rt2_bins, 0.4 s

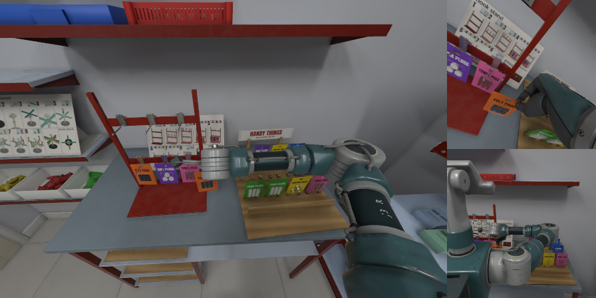R 536 -33 205, 19 4 -98, 97 -17 18, 0, tips 15 39 125, 16 52 126, 6 45 65, -10 42 58, -22 41 52. Base. Camera 139 -17 628, 77 -12 -63, -16 -99 0

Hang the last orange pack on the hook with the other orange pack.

0 119 203 128 133 130 128 255 128 128 128 128 128 128 128 128 128 128 128 128 128 128 128 128 128 128
